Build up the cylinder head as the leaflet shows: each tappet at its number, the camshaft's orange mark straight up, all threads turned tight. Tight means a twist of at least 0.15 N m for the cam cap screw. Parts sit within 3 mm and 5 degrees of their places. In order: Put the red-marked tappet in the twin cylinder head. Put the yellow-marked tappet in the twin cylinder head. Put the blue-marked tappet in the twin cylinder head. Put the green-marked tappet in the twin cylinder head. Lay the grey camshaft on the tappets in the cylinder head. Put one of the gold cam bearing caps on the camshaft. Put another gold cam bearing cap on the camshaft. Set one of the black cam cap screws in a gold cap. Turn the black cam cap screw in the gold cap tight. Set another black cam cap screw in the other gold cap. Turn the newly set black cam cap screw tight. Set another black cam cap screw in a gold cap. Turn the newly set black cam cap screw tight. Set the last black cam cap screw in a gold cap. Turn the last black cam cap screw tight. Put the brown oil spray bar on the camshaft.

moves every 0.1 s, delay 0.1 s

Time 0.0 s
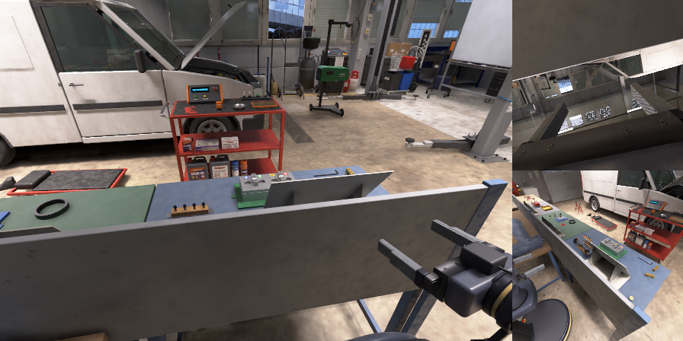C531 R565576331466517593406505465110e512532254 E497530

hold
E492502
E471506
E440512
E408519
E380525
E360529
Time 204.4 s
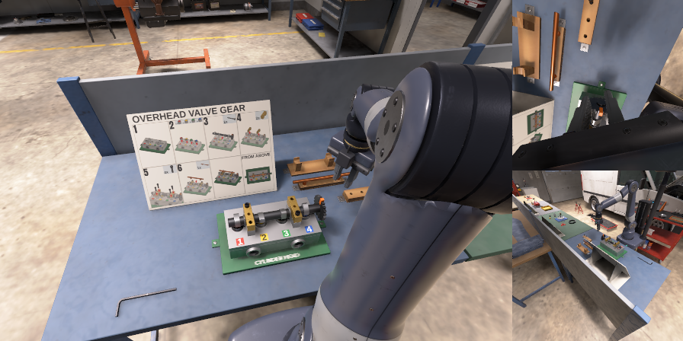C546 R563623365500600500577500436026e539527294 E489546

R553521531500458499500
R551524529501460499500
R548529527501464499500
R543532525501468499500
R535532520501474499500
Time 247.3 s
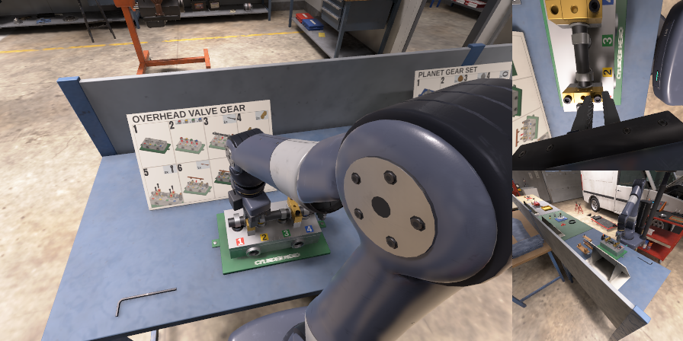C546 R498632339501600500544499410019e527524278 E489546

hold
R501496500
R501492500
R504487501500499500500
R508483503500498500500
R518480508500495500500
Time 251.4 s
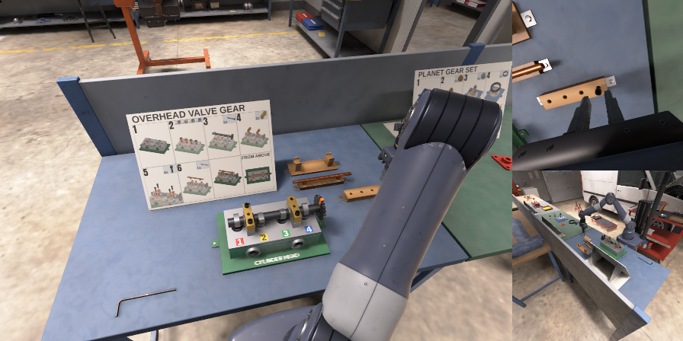C546 R606647386500600500598500520026e565550324 E489546

R500512499
R500511499
R500508499
R500504499
R500501499
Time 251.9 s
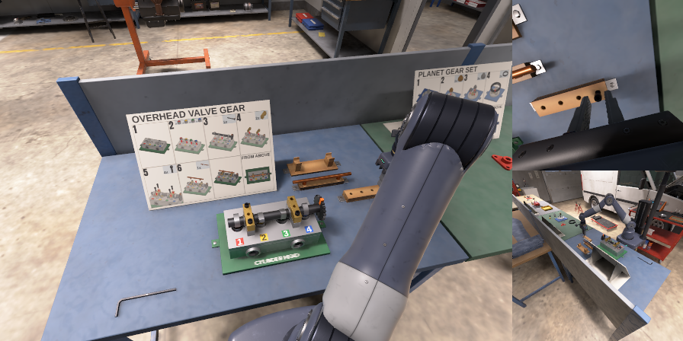C546 R607653386500600500598500519026e566552325 E489546

hold
R500499499500500500474
hold
hold
hold
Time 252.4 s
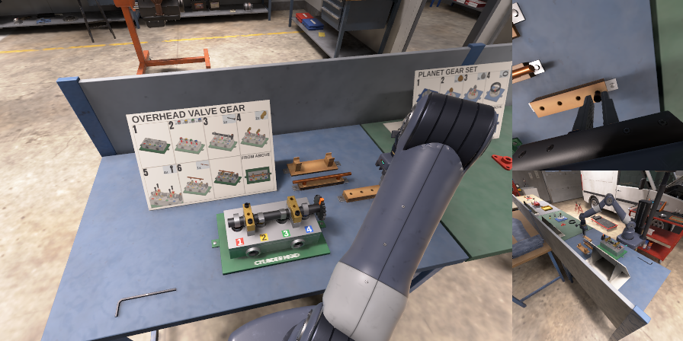C546 R607653386500600500598500519012e566552325 E489546

hold
hold
R499497500
R499493500
R500486499
R500480499
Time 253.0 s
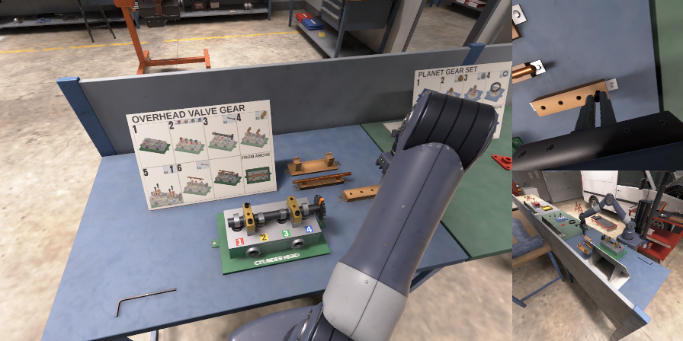C546 R607652386500600500598500519011e566552325 E489546

R499475499500499500500
R497472498500498500500
R490471496500492500500
R482470493500484500500
R470469489500473499500
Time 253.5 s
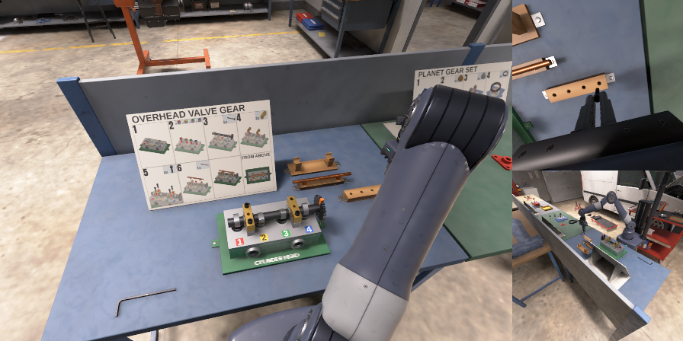C546 R604638385500600500596500528011e561545319 E489546

R460469485500463499500
R453472483500454500500
R450474481499448500500
R448478481499445500500
R449482481499444500500
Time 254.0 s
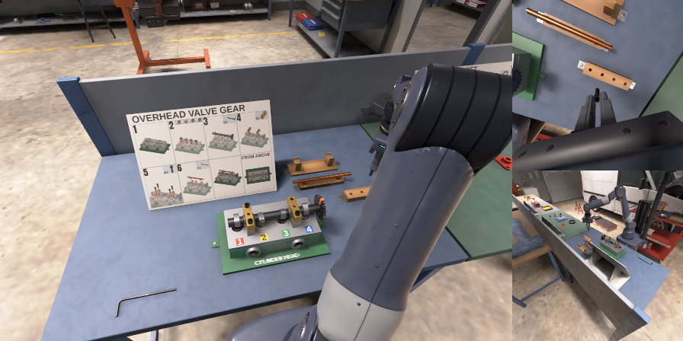C546 R583624378501600500556500583011e549534308 E489546

R449486481499444500500
R448488481500443500500
R447491480499444500500
R445494479499444500500
R444499479499446500500
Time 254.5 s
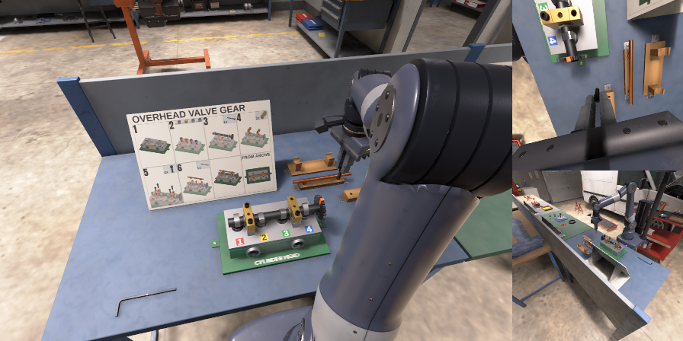C546 R553616367502600499447502585011e534526290 E489546

R443504479499449500500
R450509482499458501500
R461511486499468501500
R476510491500481501500
R487508496500491501500
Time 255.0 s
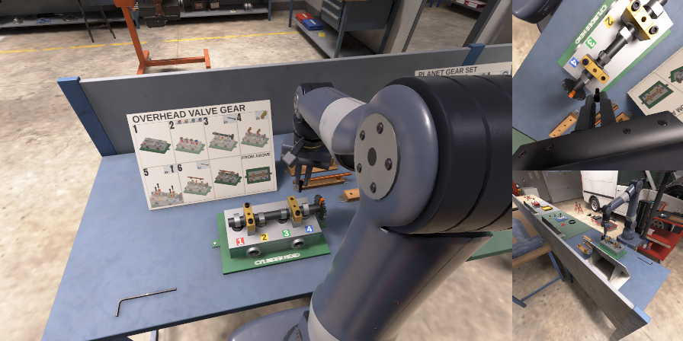C546 R527620358503600499403503522011e530525283 E489546

R495505499
hold
R501500499500500500500
hold
hold
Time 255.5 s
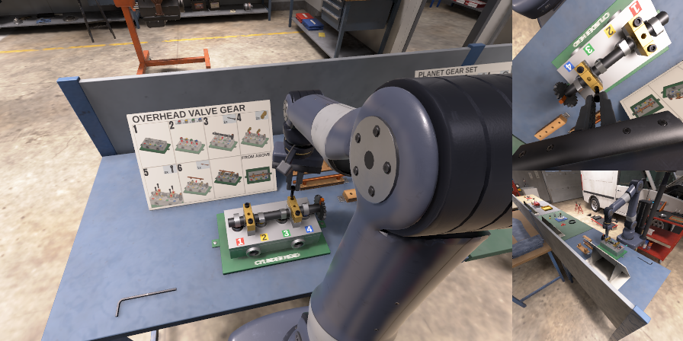C546 R525622357502600499402502518011e530525283 E489546

R501501500
R502503500501500501500
R502504499
R501505499
R500505500
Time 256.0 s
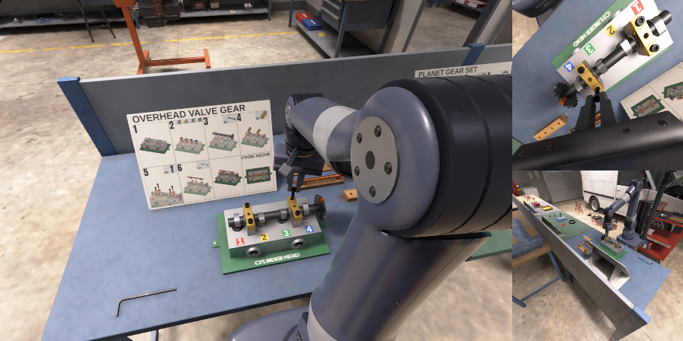C546 R526623357501600500402501518011e530525283 E489546

R500505500
R501505499
R501506499
R500506500
R500505500
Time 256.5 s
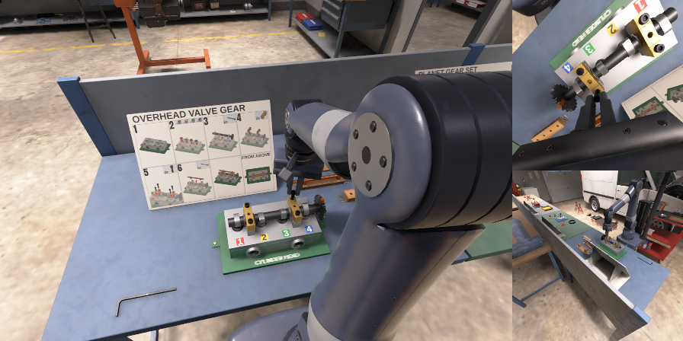C546 R526626357501600500402501518011e530525284 E489546

R500505499
R500505499
R500505500
R500506499
R500506499
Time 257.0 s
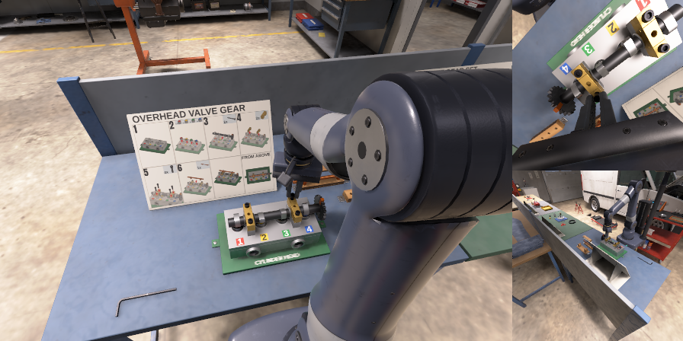C546 R525629357502600500402501518011e530525286 E489546

R500504499
R500502499
hold
hold
R500502499500525500500
R500502499500550501500
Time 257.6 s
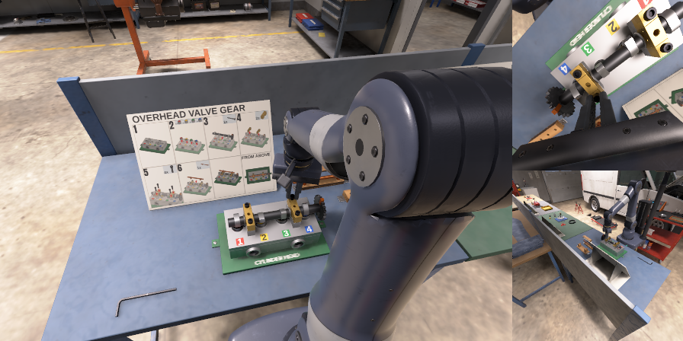C546 R525630357502600501402501521011e530525287 E489546

R500502499500560501500
R500501499500561501500
R499501499500561501500
R499501499500560501500
R499501499500561501500
